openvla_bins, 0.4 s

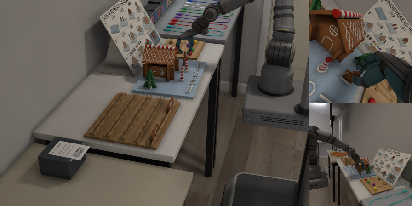R 138 -233 1997, -1 88 48, -97 -13 22, 19, tips 12 24 104, 18 55 105, 3 55 105. Base. Camera 1734, -2 -86 -51

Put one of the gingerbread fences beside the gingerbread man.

134 116 76 128 128 128 62 128 128 128 128 128 128 128 128 128 128 128 128
